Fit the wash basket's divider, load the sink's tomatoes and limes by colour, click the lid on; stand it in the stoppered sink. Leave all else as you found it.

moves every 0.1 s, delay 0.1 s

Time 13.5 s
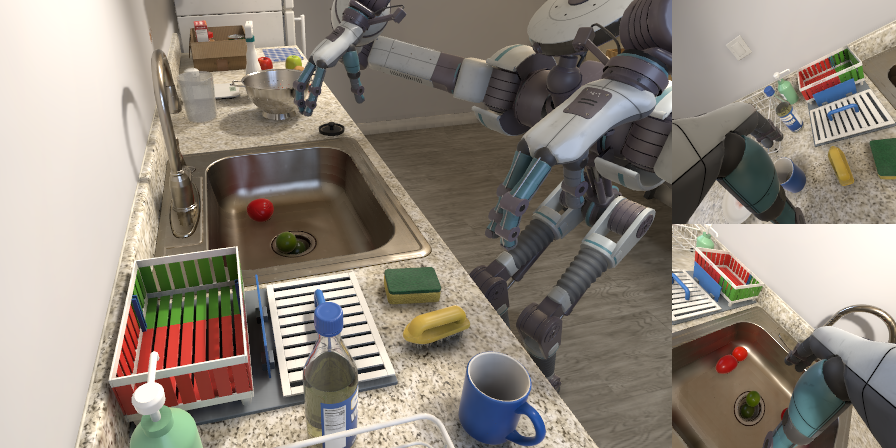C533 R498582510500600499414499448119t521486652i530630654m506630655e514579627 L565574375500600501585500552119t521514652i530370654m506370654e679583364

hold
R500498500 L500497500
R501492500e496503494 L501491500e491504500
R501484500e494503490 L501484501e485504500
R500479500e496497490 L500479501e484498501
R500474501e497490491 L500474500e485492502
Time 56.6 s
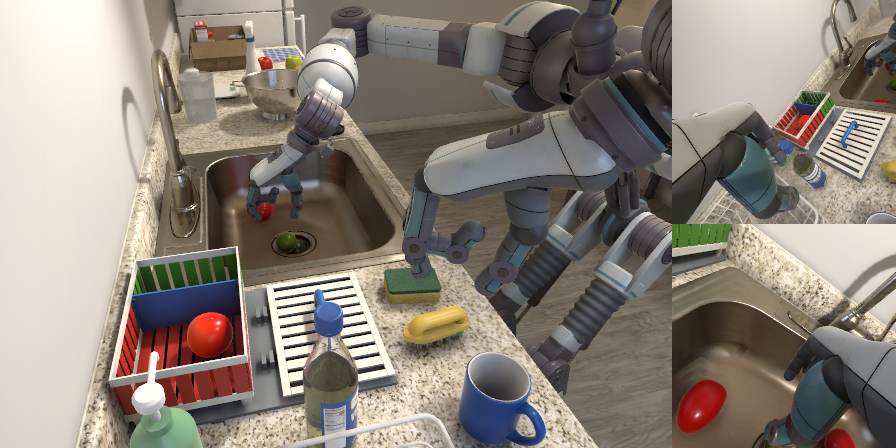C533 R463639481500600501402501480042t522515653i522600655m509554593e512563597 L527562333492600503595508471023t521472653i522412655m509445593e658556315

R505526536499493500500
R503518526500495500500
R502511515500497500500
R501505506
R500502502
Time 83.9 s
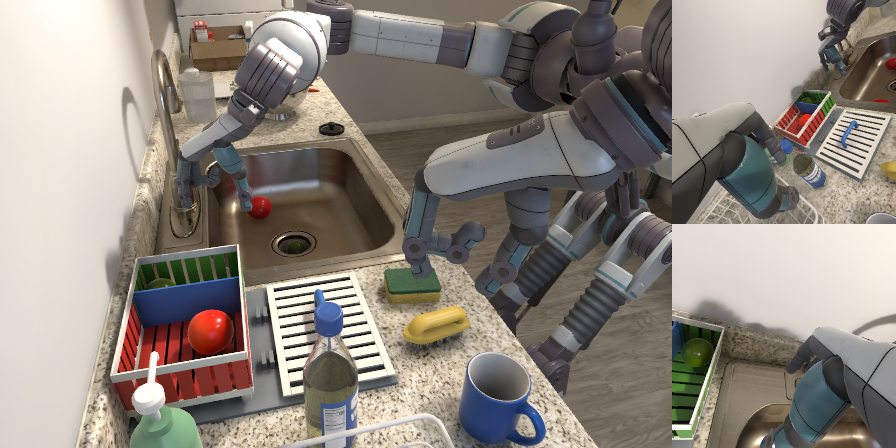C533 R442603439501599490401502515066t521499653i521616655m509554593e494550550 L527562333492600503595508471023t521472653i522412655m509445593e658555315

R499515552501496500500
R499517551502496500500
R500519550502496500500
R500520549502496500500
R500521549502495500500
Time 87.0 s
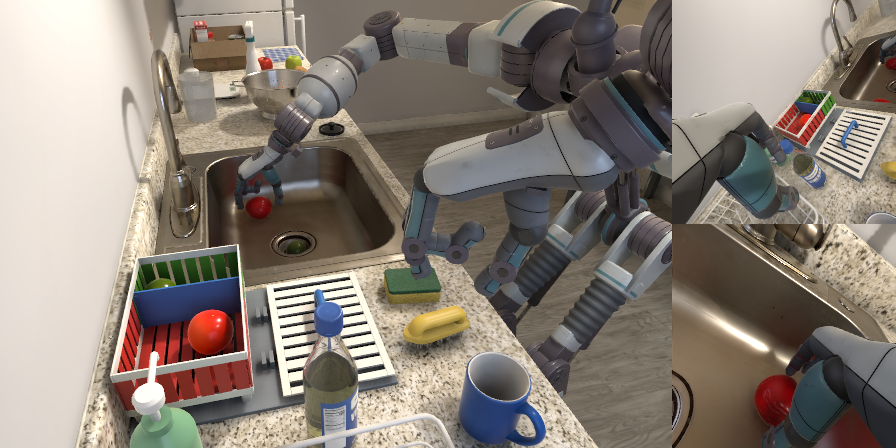C533 R443664535500600500401500486058t521505654i521612655m508554592e536571624 L527562333492600503595508471023t521472653i522412655m509445593e659555315

Rt500498500i500503500m500500501
R500500500t500502500i500499500m500500499
Rt500499499i500502499m500500501
Rt500502499i500498499
Rt500503500i500498500
Rt500506500i500495500
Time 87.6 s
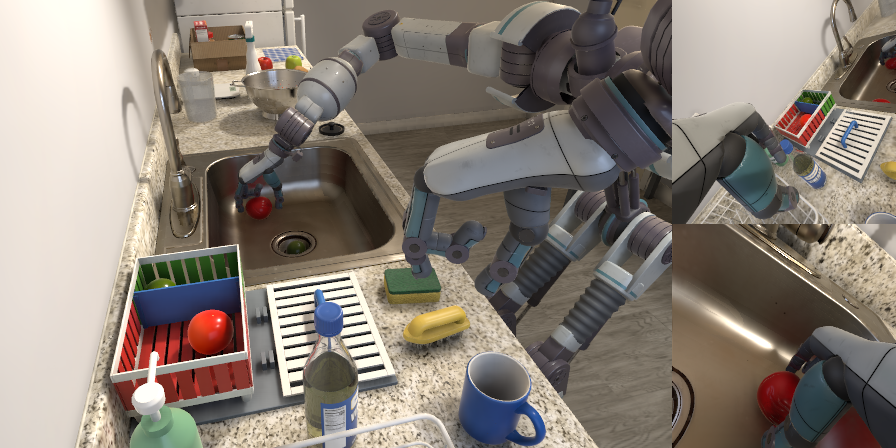C533 R443666535500600500401500486058t522505653i521613655m508554592e535570624 L527562333492600503595508471023t521472653i522412655m509445593e658555315

Rt500506500i500495500
hold
Rt500504500i500495500
Rt500504500i500495500
Rt500505500i500495500
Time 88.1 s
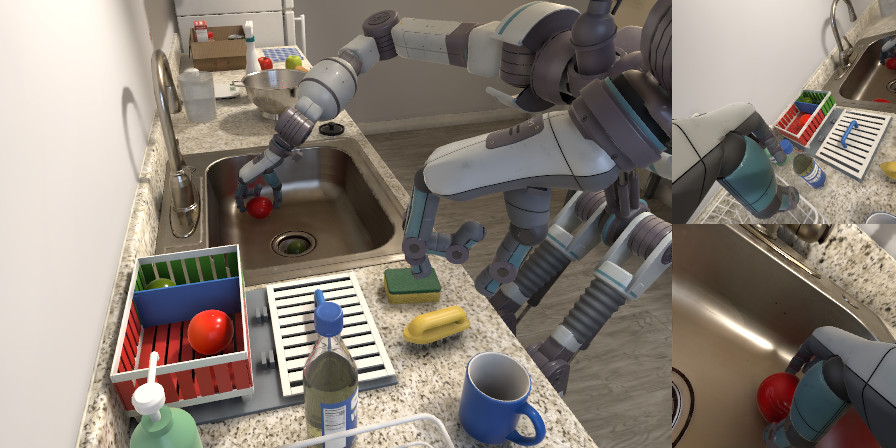C533 R443666535500600500401500486048t521513653i521607654m508554593e535570624 L527562333492600503595508471023t521472653i522412655m509445593e658555315

Ri500495500
Ri500499500
Rt500501500
Rt500504500i501495500m500500499
Rt500508500i501491500m500500496
Rt500510500i501489500
Rm500500496
Ri501490500m500500496
Rm500500496
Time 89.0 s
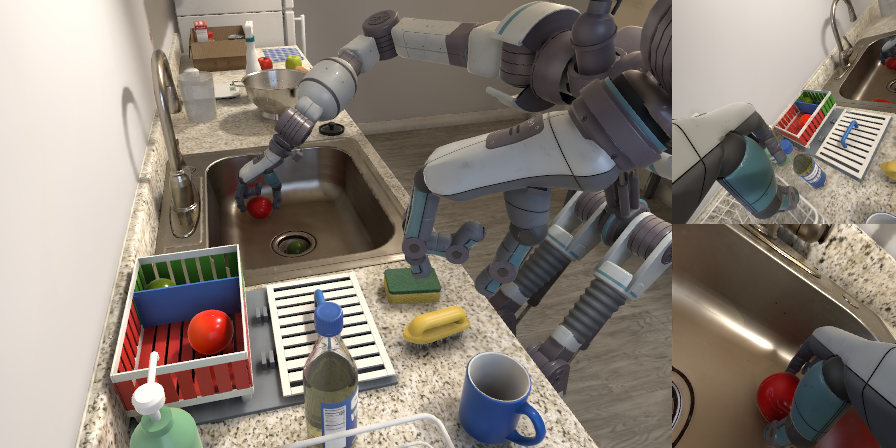C533 R443666535500600500401500486046t521514653i522605654m508555589e535570624 L527562333492600503595508471023t521472653i522412655m509445593e658555315

Rt501509499m500500496
R500499500m500500496
R500494500i500490500m500500496
R500487499t500510500m500500496
R500478498
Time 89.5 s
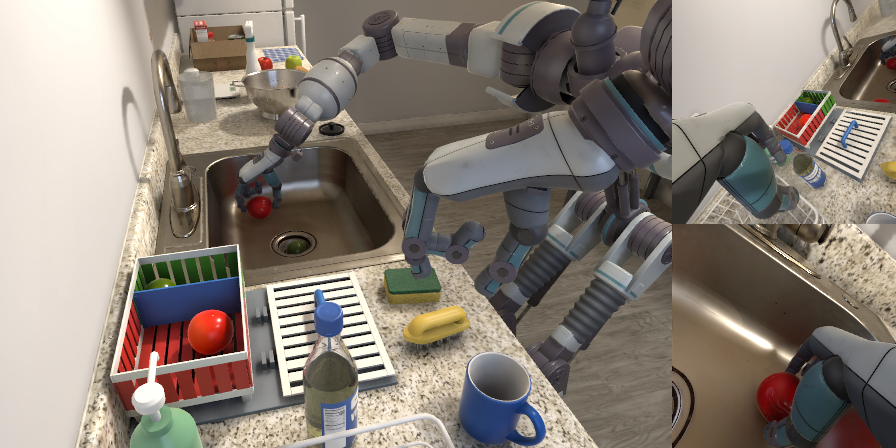C533 R443665535500600500401500486046t522514653i522605655m508555582e536570624 L527562333492600503595508471023t521472653i522412655m509445593e658555315

R500472494i501490500m500501498
R500470486
R500472476
R499472466500500501500
R500474459
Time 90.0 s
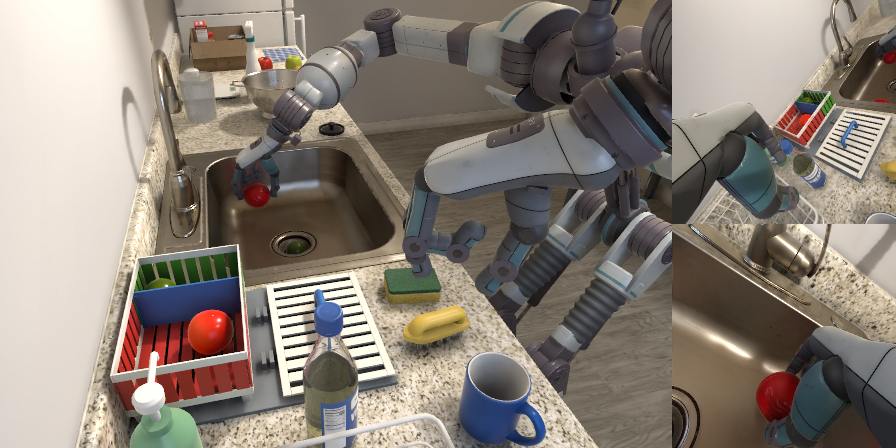C533 R443650528500600500401500486046t521514653i521605655m508556579e533568622 L527562333492600503595508471023t521472653i522412655m509445593e658555315

R500474455e476493478
R500474455500501500500e475491476
R500473455500501501500e475491474
R501474455
R500474455
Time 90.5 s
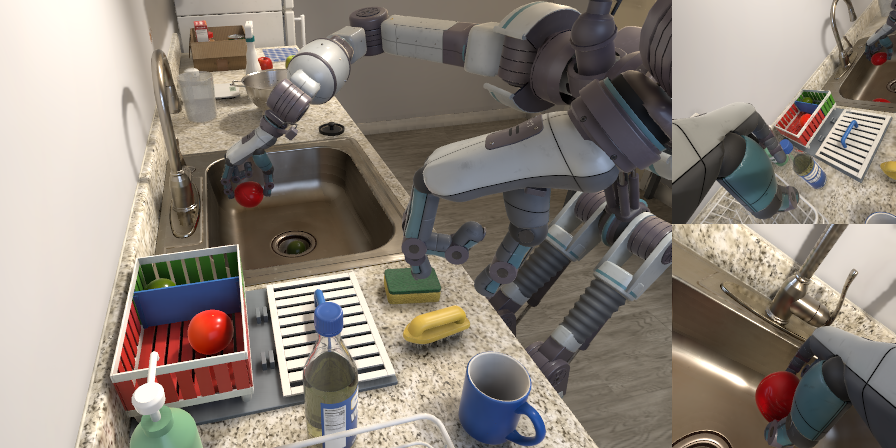C533 R443637504498600500401498487046t521514653i521605655m508556579e520564608 L527563333492600503595508471023t521472653i522412655m509445593e658556315

R500475456500500501500
R500474456
R501473456
R501473455500500501500e480487467
R501474455e480486463
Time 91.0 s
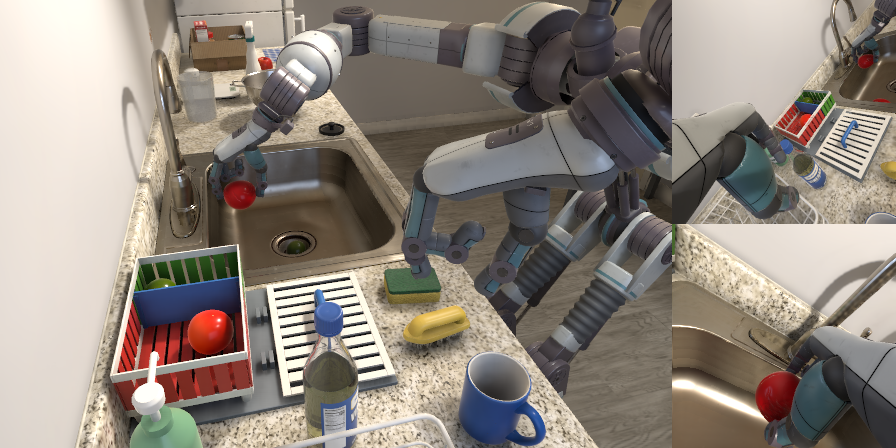C533 R443623481497600500401497487046t521514653i521605655m508556579e508559591 L527562333492600502595508471023t521472653i522412655m509445593e658555315

R501474456500500501500e482486463
R500475456
R500473456499500501500
R501475456
R501474456500500501500
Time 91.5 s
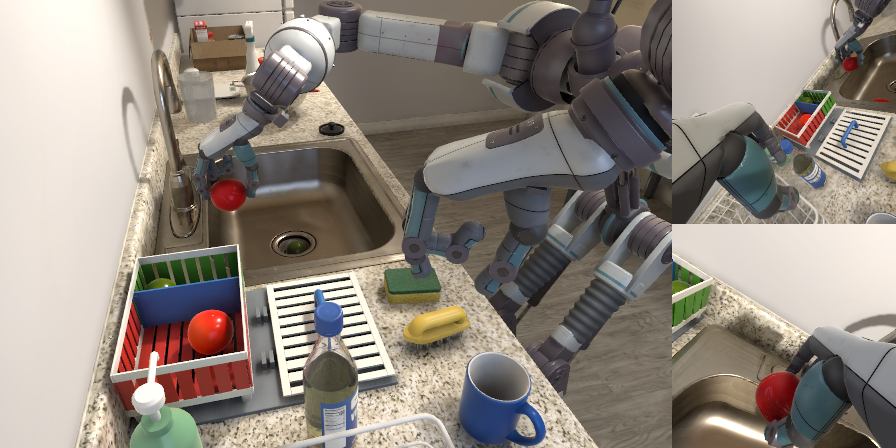C533 R443610459496600500401496487046t521514653i521605655m508556579e500554574 L527562333492600503595508471023t521472653i522412655m509445593e658555315

R501474456500500501500
R500475455
R500478454500500502500e493485457
R501480453
R501482452
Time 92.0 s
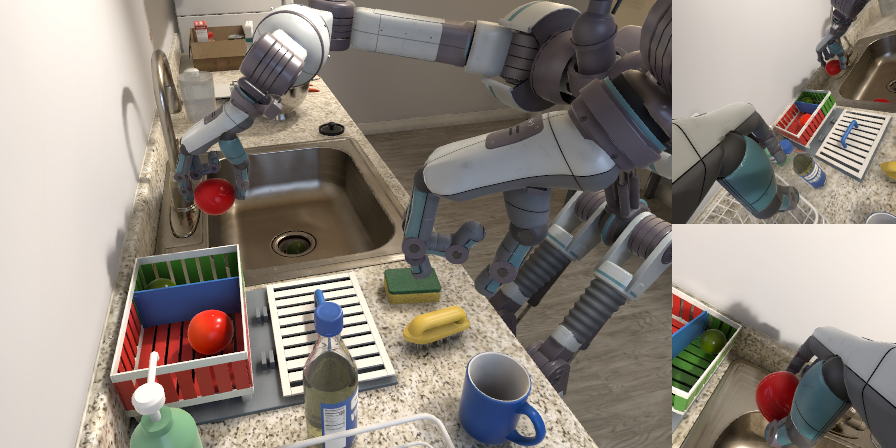C533 R442597435495600500401495487046t521514653i521605655m508556579e495547552 L527562333492600502595508471023t521472653i522412655m509445593e658555315

R501485452499500501500
R501488451
R501490450
R501492450500501502500
R501496450
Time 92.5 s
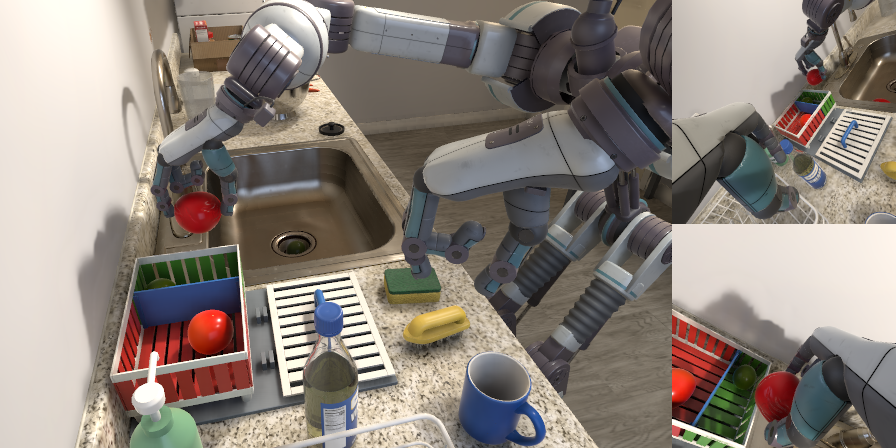C533 R442589406494600500401494487046t521514653i521605655m508556579e494543520 L527562333492600502595508471023t521472653i522412655m509445593e658555315

R501499450499500502500
R501502450
R501504450
R501506450
R501509451500500502500
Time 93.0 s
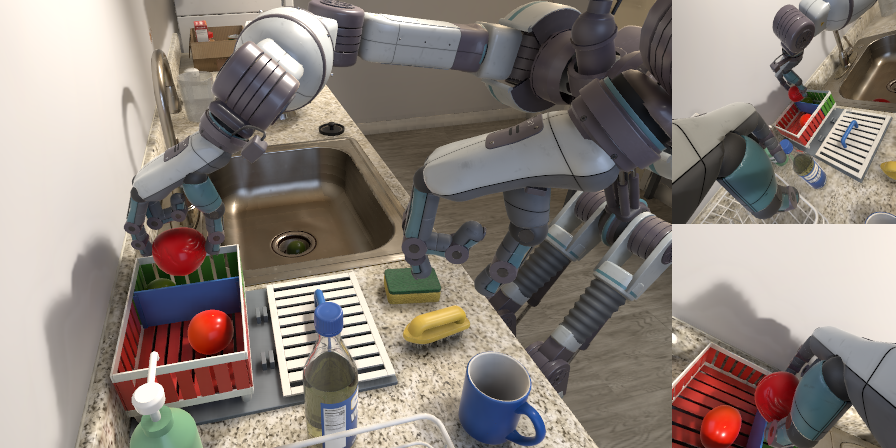C533 R442590379492600499401492488046t521514653i521605655m508556579e500544492 L527562333492600502595508471023t521472653i522412655m509445593e658555315

R501510454
R501510459499500502500
R500507471
R500504483
R499501494
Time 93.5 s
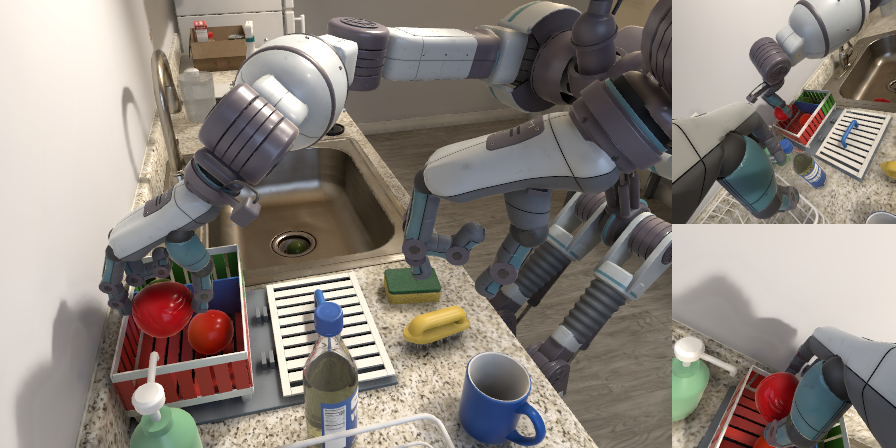C533 R443594358491600500401491488046t521514653i522605655m508556579e510548471 L527563332492600503595508471023t521472653i522412655m509445593e658555315

R499500499
hold
hold
R500501500500499502500
R500503500501498504500
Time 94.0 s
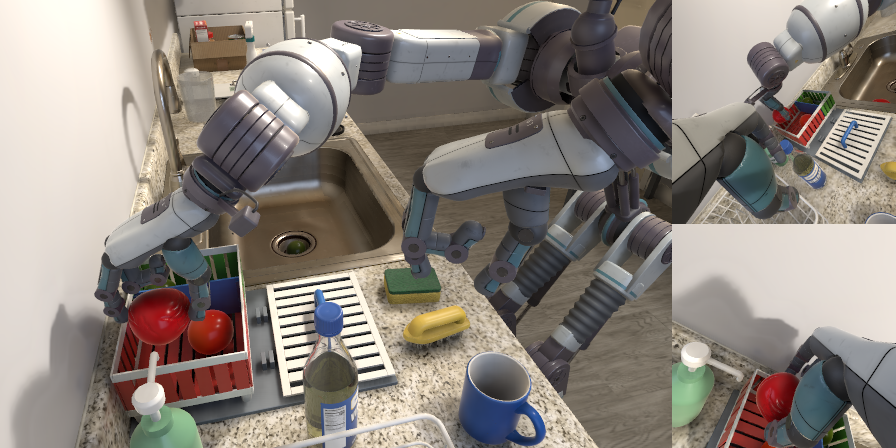C533 R442594357490599499401490488046t521514653i522605655m508556579e510548471 L527562333492600503595508471023t521472653i522412655m509445593e658555315

R501506501502497507500
R501510501502497510500
R501516501502497508500
R501523501501498505500
R500530500
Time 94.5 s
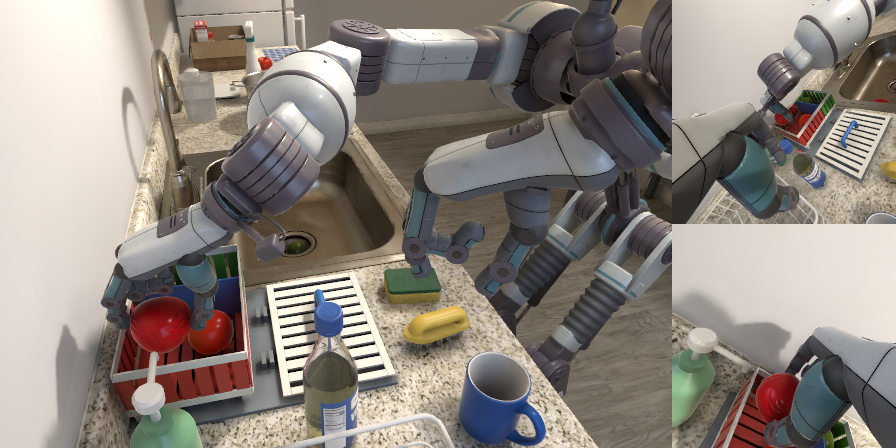C533 R442600357477597502404478483046t521514653i522605655m508556579e508551473 L527562333492600503595508471023t521472653i522412655m509445593e658555315

R500535500
R500531500
R501524500
R501516500
R501512500
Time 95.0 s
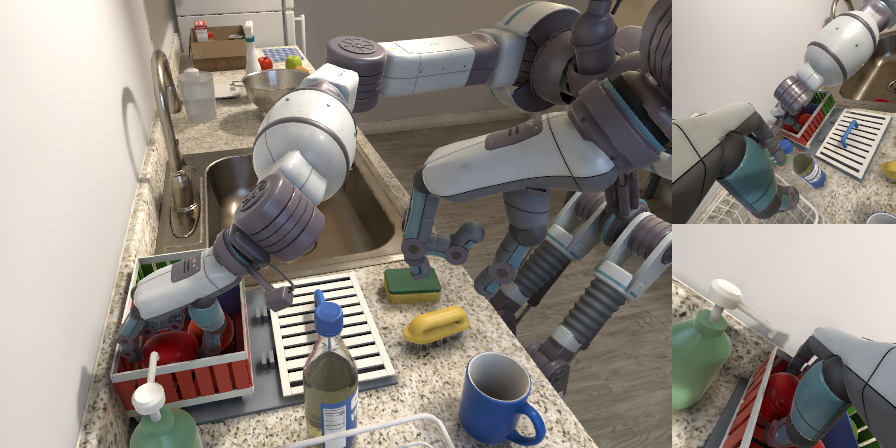C533 R442616357476597501404477482046t521514653i522605655m508556579e507558473 L527562333492600503595508471023t521472653i522412655m509445593e658555315

R501506500t500506500i500493500m500499503
R500502500t500499500i500499500m500500507
Rt500495500i500503500m500499512
Rt500495500i500503500m500500511
Rt500496500i500503500
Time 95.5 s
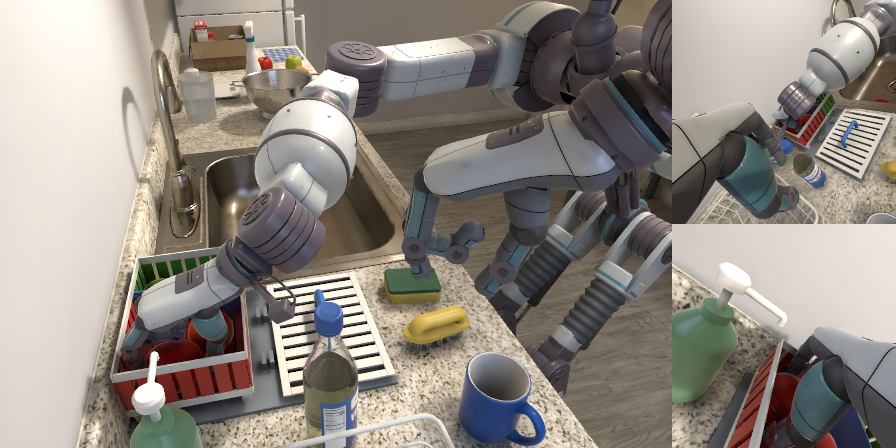C533 R442619357476597501404477482050t521510654i521606655m508554588e507559473 L527562333492600503595508471023t521472653i522412655m509445593e658555315

Ri500501500m500500503
Rt500499500
hold
hold
R500493500t500501500
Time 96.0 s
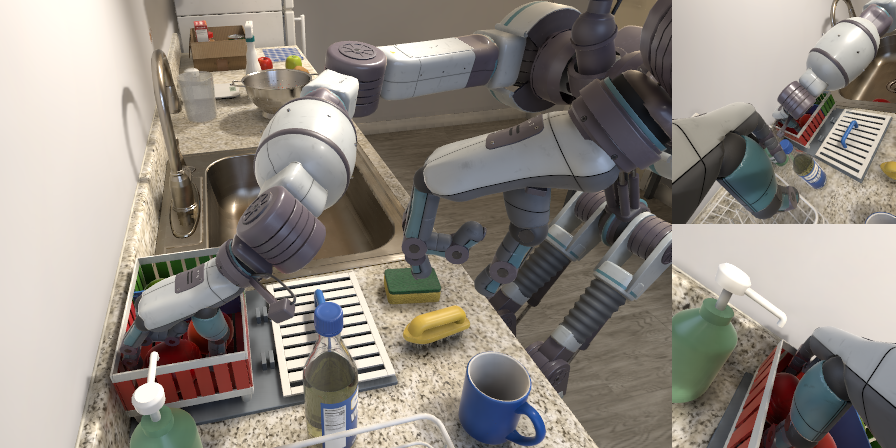C533 R442619357476597501404477482054t521507654i521608655m508554593e507559473 L527562333492600503595508471023t521472653i522412655m509445593e658555315

R500485500
R500473500
R501465502t501500500
R502460508499502500500
R505462518498505499500
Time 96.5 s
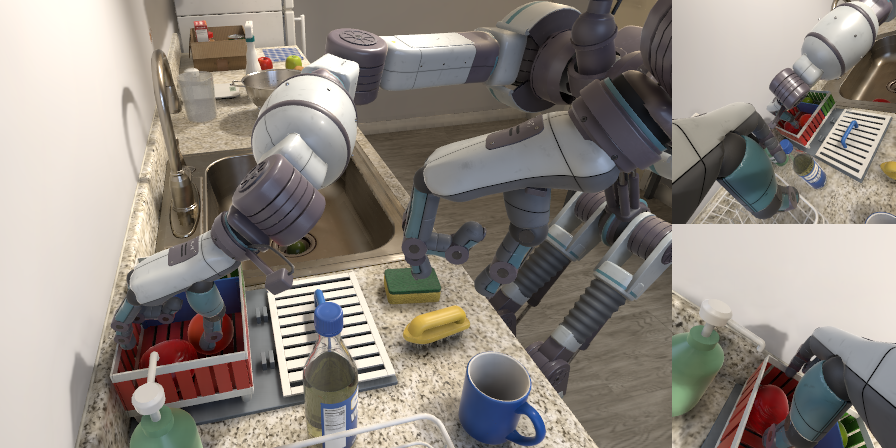C533 R442606358476597501404476483053t521508654i521608655m508554593e507553474 L527562333492600503595508471023t521472653i522412655m509445593e658555315

R508468532497509498500
R512476543496512497500
R514482550495514496500
R515487552495515496500
R515492552496515496500
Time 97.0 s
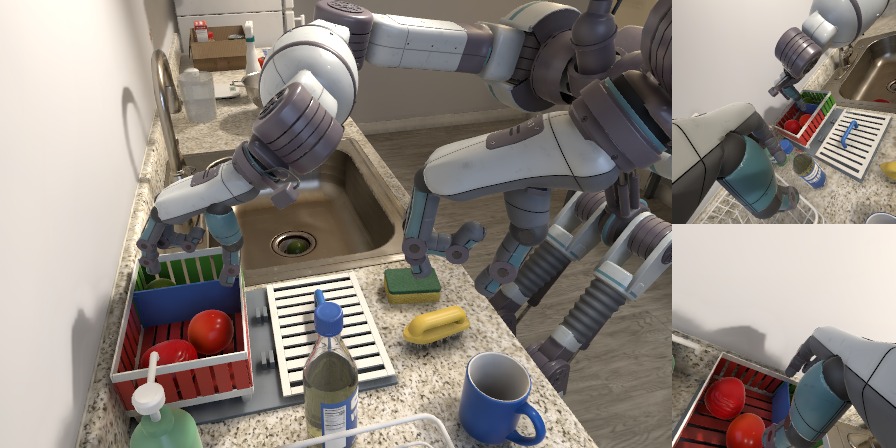C533 R450592381480598497402480506053t522508654i521608655m508554593e500542495 L527562333492600503595508471023t521472653i522412655m509445593e658555315

R515496552496515495500
R515499553496514495500
R515500554496514496500e491504541
R516502554496515496500e493505541
R516505553496516495500e498489540 Le501499500
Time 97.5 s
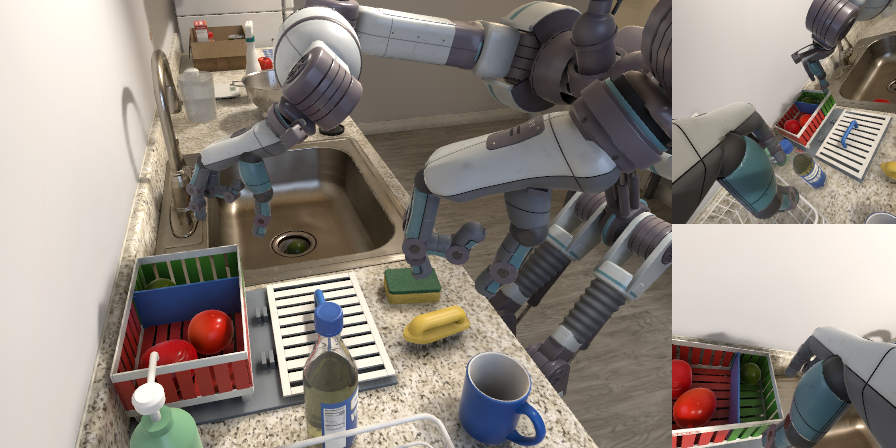C533 R459591409484598491406488533053t522508654i521608655m508554593e495542518 L527562333492600503595508471023t521472653i522412655m509445593e658555315

R515511552496516495500e502477537
R515517550495517495500e504476537
R514525547495517495500e503487533
R513531544495517495500
R511540539495517495500
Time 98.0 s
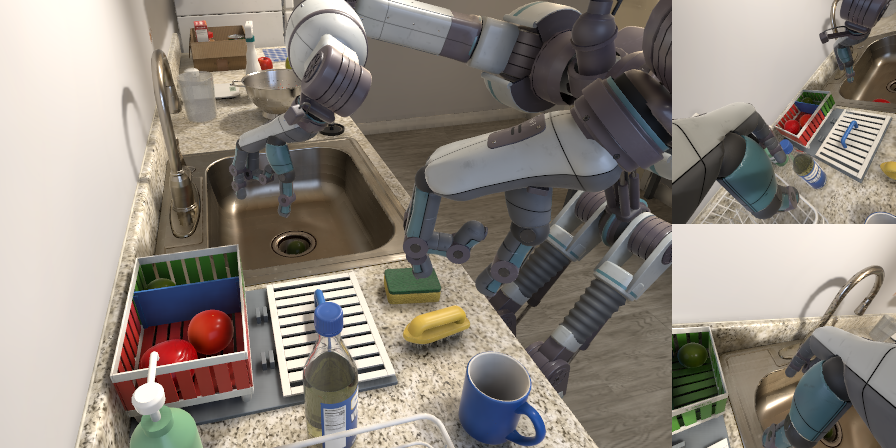C533 R467601434488598484420500560053t522508654i521608655m508554593e495536538 L528562333492600503595508471023t521472653i522412655m509445593e658555315

R509545533495517495500
R507550527495516495500
R507551523495515496500e497529515
R507551522496514496500e498528513
R507550521496514496500e499528513
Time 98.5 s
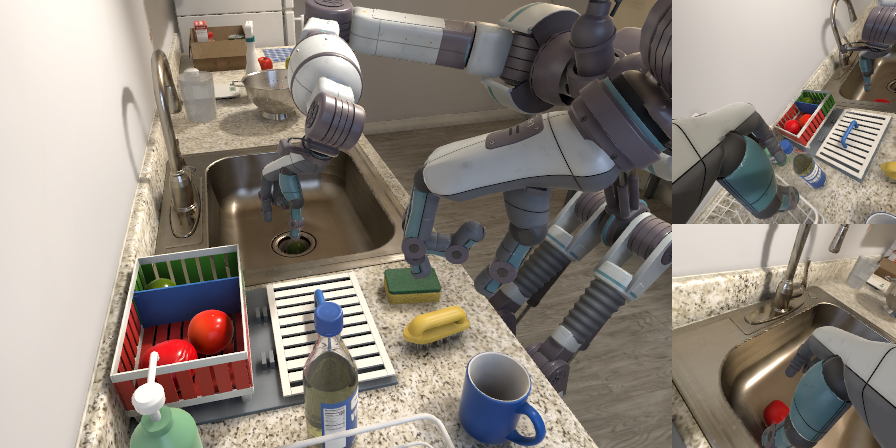C533 R471627449490597478441512580053t522508654i521608655m508554593e494552548 L527563333492600503595508471023t521472653i522412655m509445593e658556315

R506546519496513497500
R505542517496511498500
R504531512497508498500
R502517507498505499500
R501507503
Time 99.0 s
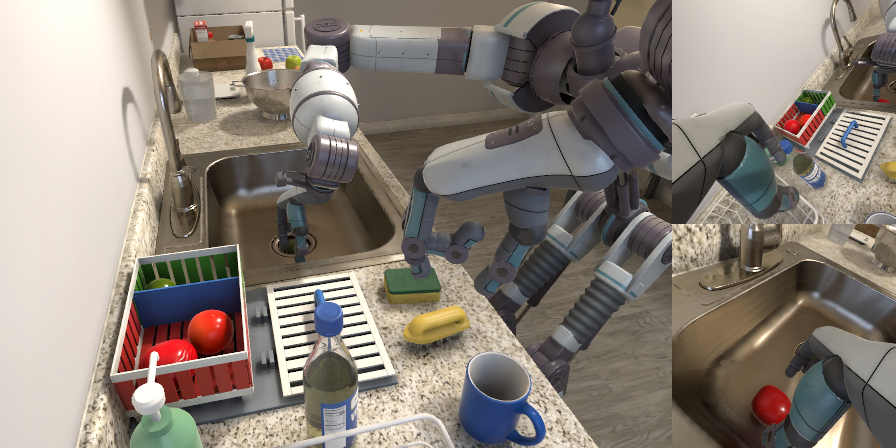C533 R473645456489596473457520588053t522508654i521608655m508554593e494563554 L527562333492600503595508471023t521472653i522412655m509445593e658555315

R501503501
hold
hold
R499503500500502499500t500499500i500501500
R499507500500504499500
R498514500500506500500
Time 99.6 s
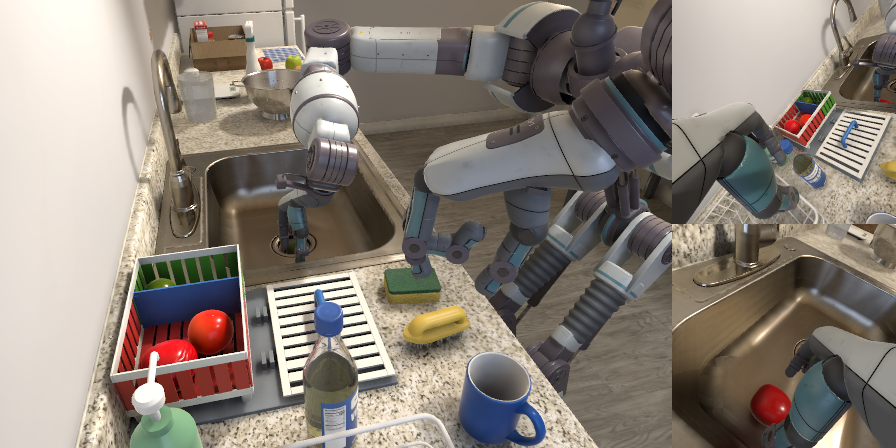C533 R474647456489596473459520589053t522508654i521608655m508554593e494564554 L527562333492600503595508471023t521472653i522412655m509445593e658555315

R497521499500507500500
R497527499500506500500
R498529500500504500500e499512491
R499525501e500510494
R500520500
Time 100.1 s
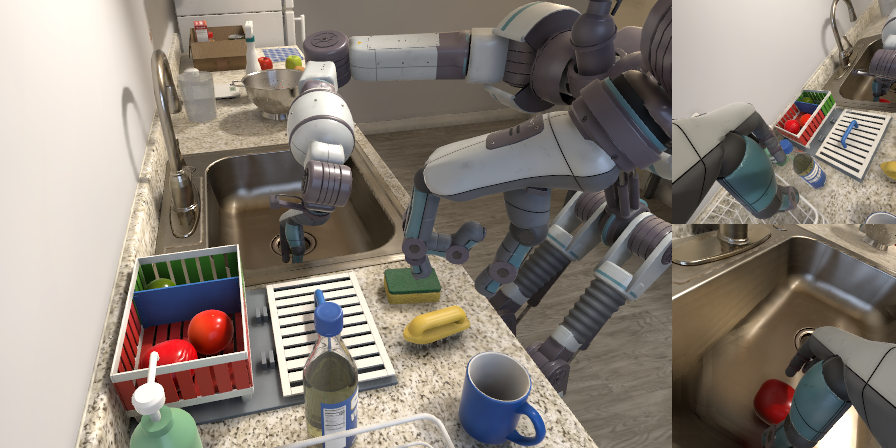C533 R472660456487596475468520593054t522507654i521609655m508554593e494571550 L527563333492600503595508471023t521472653i522412655m509445593e658555315

R501515500
R501511500
R500505500
hold
hold
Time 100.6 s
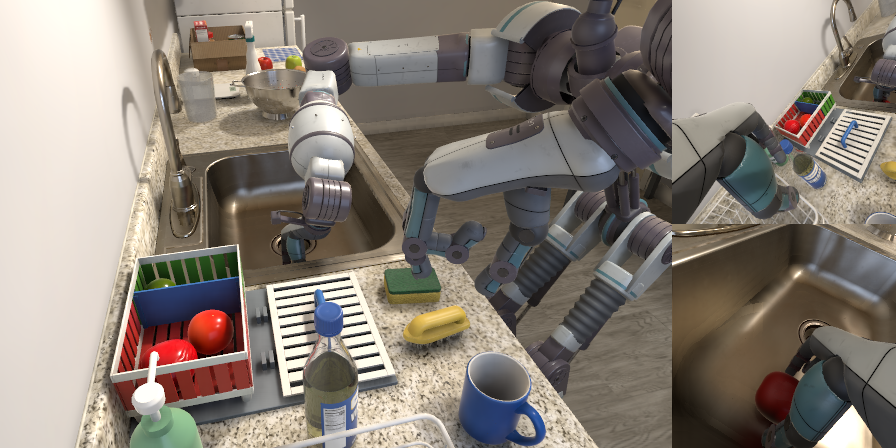C533 R472666456487596474468520593054t522507654i521609655m508554593e494574549 L527562333492600503595508471023t521472653i522412655m509445593e658555315

R500500500500501500500t500502500i500497500
Rt500504500i500495500
R500500500
Rt500503500i500495500
Rt500503500i500495500
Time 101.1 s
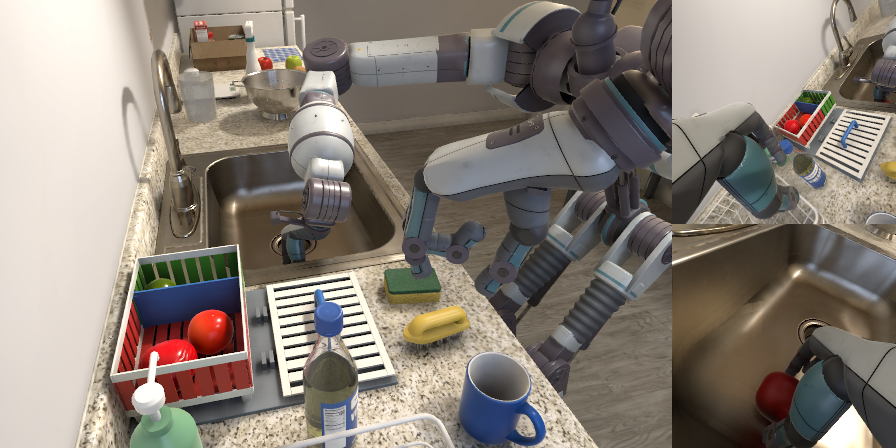C533 R472666456487596474469520593048t522511654i521604655m508554593e494574549 L527562333492600503595508471023t521472653i522412655m509445593e658555315

Rt500503500i500495500
Rt500503500i500495500
Rt499504500i500495500
Ri500495500
Rt500504500i500495500
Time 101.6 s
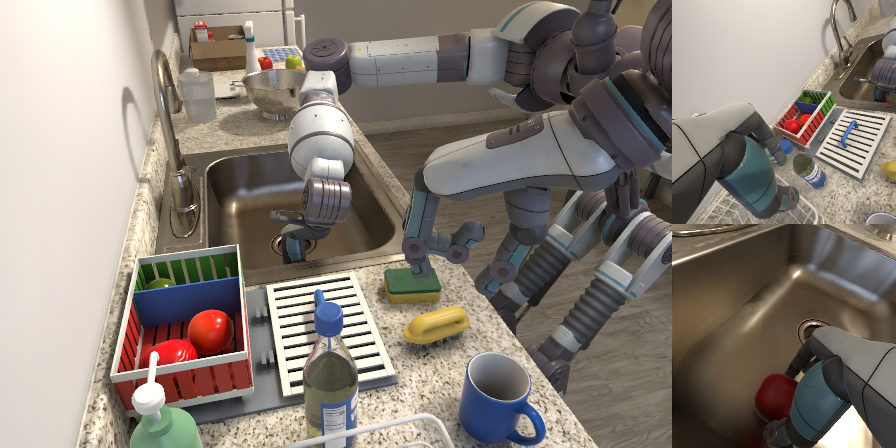C533 R472666456487596475469520593044t521513654i521600655m508554593e494574549 L527562333492600503595508471023t521472653i522412655m509445593e658555315

Ri500499500
hold
Rt500504500
Rt500504500i501500500
Rt500504500
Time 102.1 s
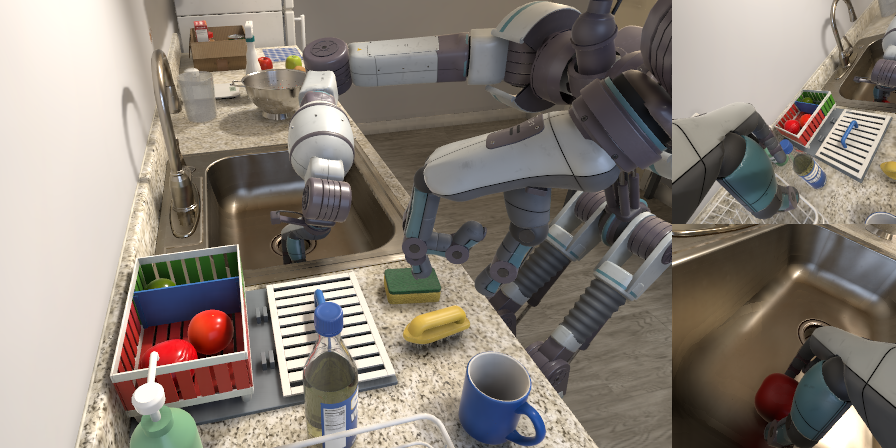C533 R472666456487596474469520593043t521514654i521601655m508554593e494574549 L527562333492600503595508471023t521472653i522412655m509445593e659555315

hold
Rt500505500i500499500
Ri499500500
hold
hold
Ri501500500
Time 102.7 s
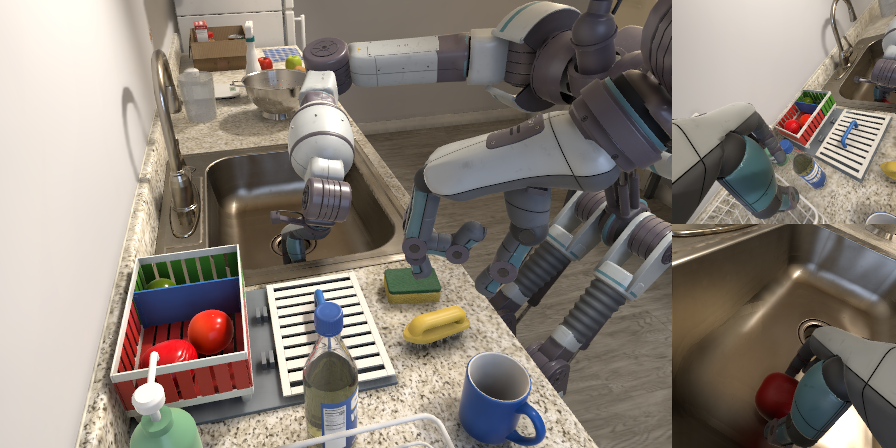C533 R472666456487596474469521593042t522516654i521603655m508554593e494574549 L527562333492600503595508471023t521472653i522412655m509445593e659555315

Rt500499500
Rt500503499i501497500m500500499
Rt500506499i501493500m500500496
Rt500509499i500491500
Rt500509499i500491499m500500496
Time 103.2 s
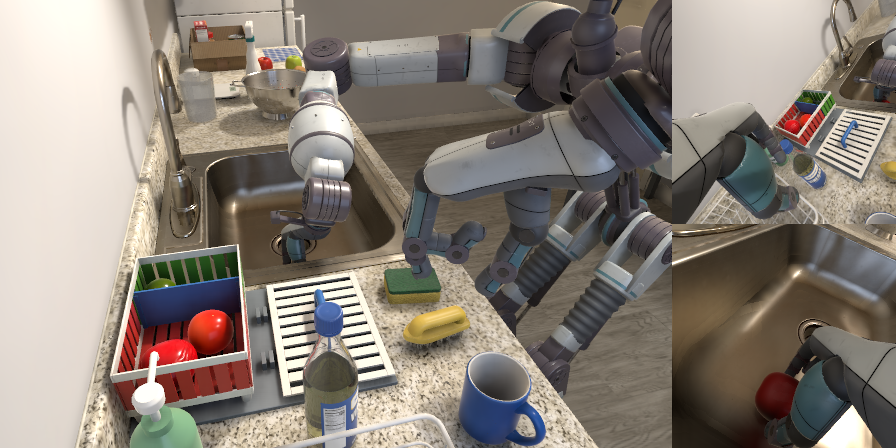C533 R472666456487596474469521593042t522516653i522602655m508554592e494574549 L527562333492600503595508471023t521472653i522412655m509445593e658555315

Rt500509499i500491499m500500496
Rt500510499i501491499m500500496
Ri501491500m500500496
Rm500500496
Rm500500496
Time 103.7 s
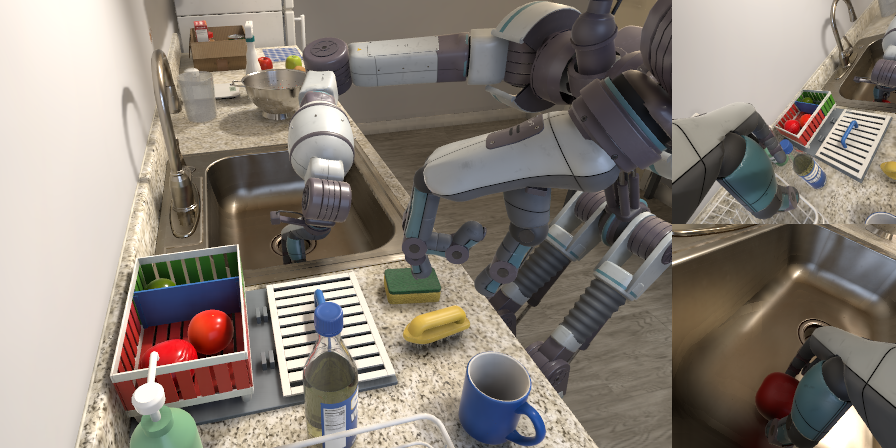C533 R472666456487596474469520593040t521517653i521601655m508555585e494574549 L527562333492600503595508471023t521472653i522412655m509445593e658555315

R500497500m500500496
R500491500i501490499m500500496
R499483500500499500500m500501497
R500476499501499501500
R500471498502497501500
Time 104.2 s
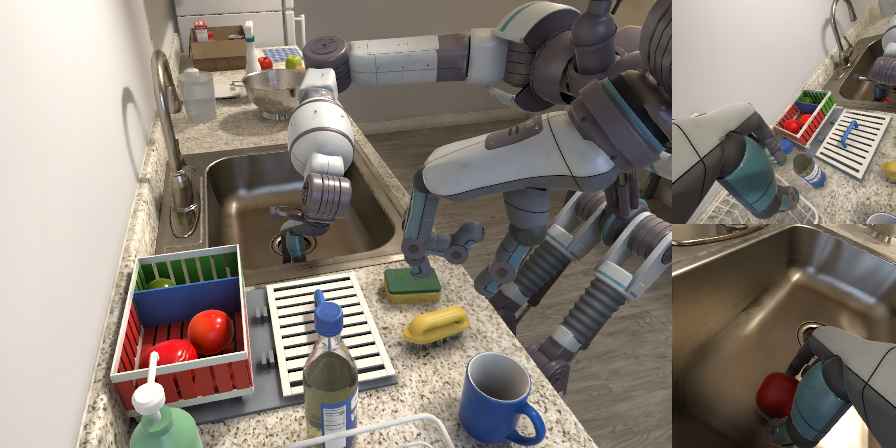C533 R472661456487596475468520593040t521517653i521601655m508555579e494571550 L527562333492600503595508471023t521472653i522412655m509445593e658555315

R498467495503494502500
R497464493504490503500
R496462490505487504500e499473492
R496461489507485504500e499470490
R496460489507484505500e500472491
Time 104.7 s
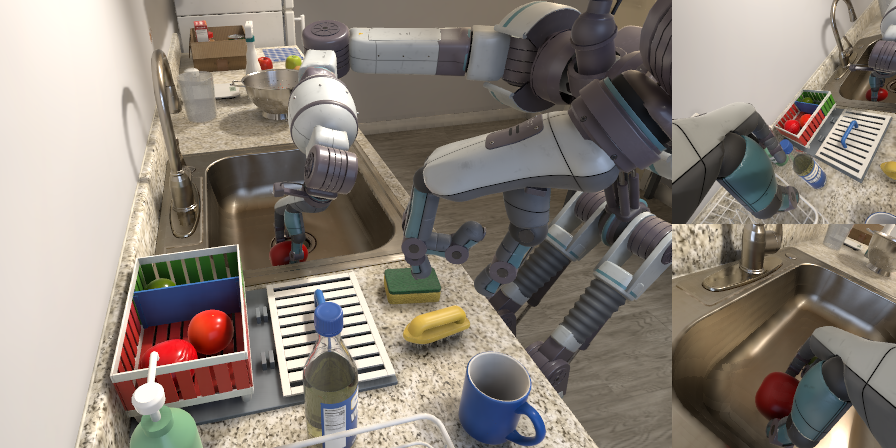C533 R471642453485597479452512587041t521517653i521600654m508556579e493558547 L527562333492600503595508471023t521472653i522412655m509445593e658555315

R496461489507484505500e502473493
R495460488507484505500e502472493 Le501497499
R495460489507484505500e503471493
R497465490507485505500e503477497
R494457488506485506500e505470498
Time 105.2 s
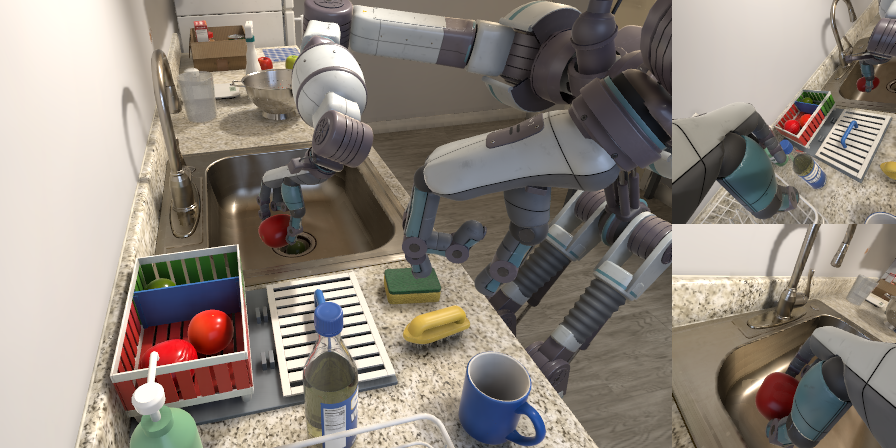C533 R468622447482598488428495569041t521517653i521600654m508556579e494544544 L527563333492600503595508471023t521472653i522412655m509445593e658555315

R496462489507484505500
R496462488507484505500
R496465487507484505500
R494468485507484505500
R493471483507484505500
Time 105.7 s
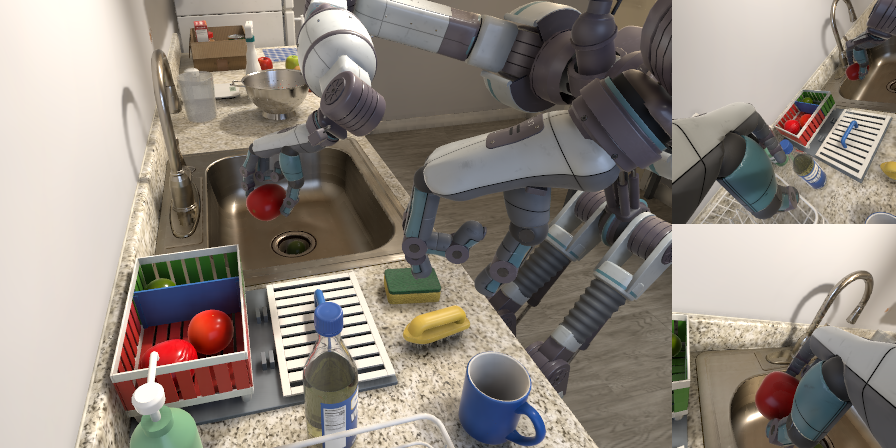C533 R466603442476597494413481547041t521517653i521600654m508556579e497532543 L527562333492600503595508471023t521472653i522412655m509445593e658555315

R492474480506484505500
R491477478506484505500
R490481476506484505500
R489484474506484506500
R488488472507484505500
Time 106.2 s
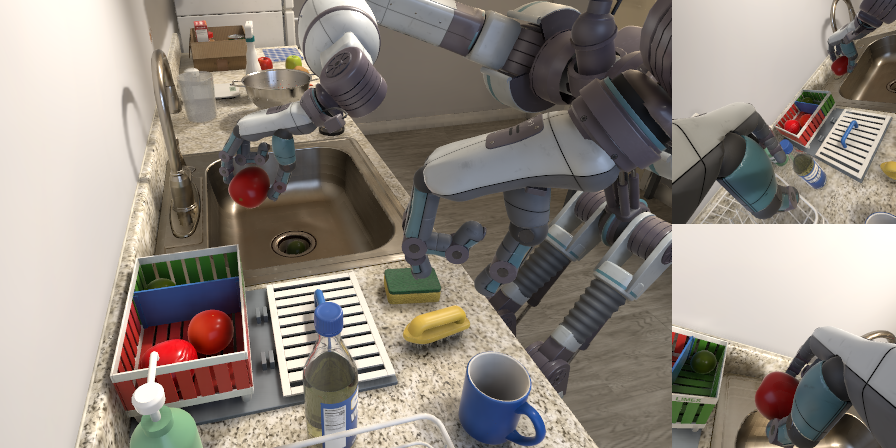C533 R460589429468595499406468513041t521517653i521600654m508556579e499523538 L527562333492600503595508471023t521472653i522412655m509445593e658555315

R487491470507484505500
R486494467506484505500
R486497465506484505500
R485500464506483505500e501498482
R484501464506483505500
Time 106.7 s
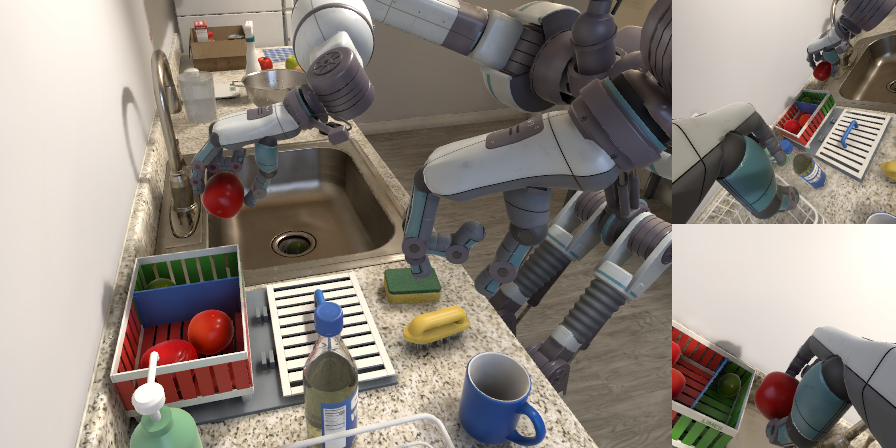C533 R453586414460592501409461483041t521517653i521600654m508556579e500521530 L527562333492600502595508471023t521472653i522412655m509445593e658555315

R484502464505484505500
R485504464505484505500
R485507465506483505500
R485509465506483506500
R485510465506484505500
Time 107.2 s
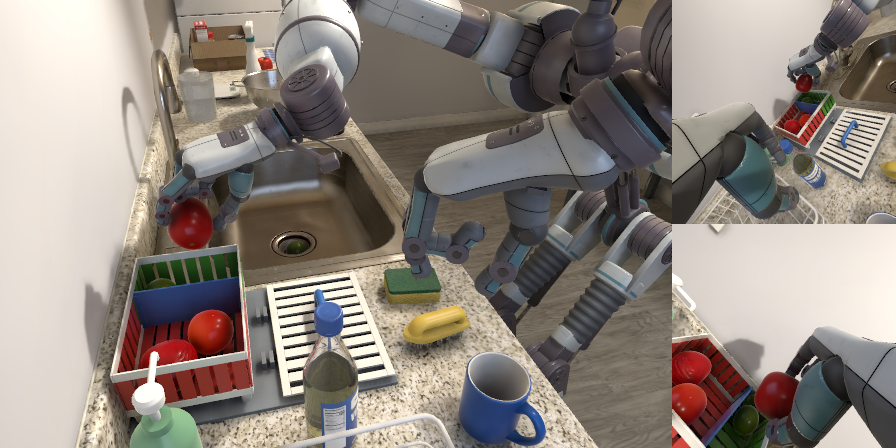C533 R444587395452588499423458452041t521517653i521600654m508556579e500523519 L527562333492600502595508471023t521472653i522412655m509445593e658555315

R485511465506484505500
R486512468505484505500
R488513472504486504500
R490511478503489503500
R493508486502492502500
